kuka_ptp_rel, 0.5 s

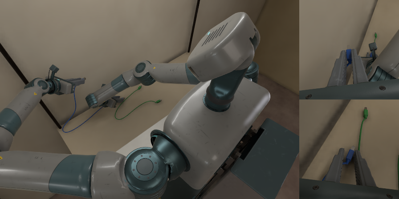R joints 69 -11 -117 44 -118 98 145, 668 -84 19, 12 -72 -68, -99 -17 0, 24. L joints 89 45 -100 94 -58 31 -43, 715 102 293, 28 -76 -58, -94 -35 0, 12. Torso joints 825. Base. Camera -32 335 997, 44 -44 -78, -71 -70 0

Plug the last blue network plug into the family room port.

R: PTP_REL {A1 0.34, A2 0.11, A3 0.15, A4 0.63, A5 0.12, A6 0.39, A7 0.25}
R: GRIP(23.9)
L: PTP_REL {A1 0.06, A2 0.06, A3 -0.03, A4 0.12, A5 -0.04, A6 -0.04, A7 0.07}
L: GRIP(0.0)
